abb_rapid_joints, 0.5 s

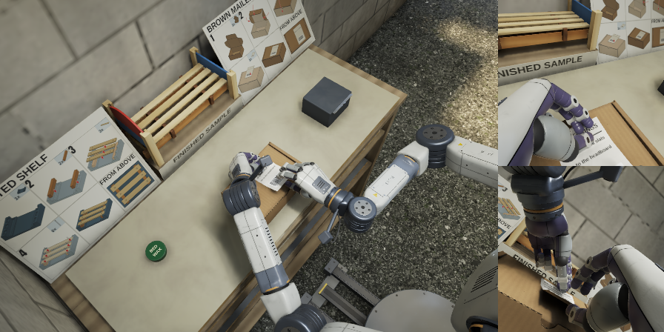R joints 66 10 -83 100 -19 -85 83, 631 74 133, 77 2 -63, 63 3 77, 19, tips 15 30 124, 24 63 125, 6 64 125, -10 41 66, -22 39 59. L joints 64 25 -43 68 74 -60 31, 721 77 118, -9 -66 -74, -99 14 -1, 3, tips 15 -38 124, 23 -55 125, 7 -55 125, -10 -40 66, -21 -39 60. Torso joints 600. Camera 322 485 1077, 38 -34 -86, -74 -67 -6
T_ROB_R: MoveAbsJ [66.5,10.1,-82.8,100.0,-19.4,-85.5,83.0], vmax, fine, tool0;
T_ROB_R: g_MoveTo 18.9;
T_ROB_R: Set_thumb [14.9,29.5,124.1];
T_ROB_R: Set_index [23.8,63.3,125.0];
T_ROB_R: Set_middle [6.0,63.6,124.8];
T_ROB_R: Set_ring [-10.2,40.6,66.0];
T_ROB_R: Set_little [-21.7,38.7,59.4];
T_ROB_L: MoveAbsJ [63.7,24.7,-43.0,68.3,74.0,-60.2,30.8], vmax, fine, tool0;
T_ROB_L: g_MoveTo 2.6;
T_ROB_L: Set_thumb [15.4,-37.8,124.3];
T_ROB_L: Set_index [23.4,-55.4,125.4];
T_ROB_L: Set_middle [6.6,-55.3,124.9];
T_ROB_L: Set_ring [-9.7,-40.0,66.4];
T_ROB_L: Set_little [-21.2,-38.8,59.8];
Set_torso [599.9];

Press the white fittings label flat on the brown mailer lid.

T_ROB_R: MoveAbsJ [66.3,10.9,-83.6,105.4,-19.6,-90.2,82.2], vmax, fine, tool0;
T_ROB_R: Set_thumb [14.7,29.6,124.1];
T_ROB_R: Set_index [23.8,63.4,125.0];
T_ROB_R: Set_ring [-10.2,40.6,65.5];
T_ROB_R: Set_little [-21.4,38.7,59.5];
T_ROB_L: MoveAbsJ [63.7,24.6,-43.1,67.9,74.1,-60.3,30.7], vmax, fine, tool0;
T_ROB_L: g_MoveTo 4.2;
T_ROB_L: Set_thumb [15.5,-37.8,124.3];
T_ROB_L: Set_index [23.3,-54.8,124.9];
T_ROB_L: Set_middle [6.5,-59.3,127.9];
T_ROB_L: Set_ring [-10.5,-40.1,66.5];
T_ROB_L: Set_little [-20.6,-38.8,59.9];
Set_torso [598.3];
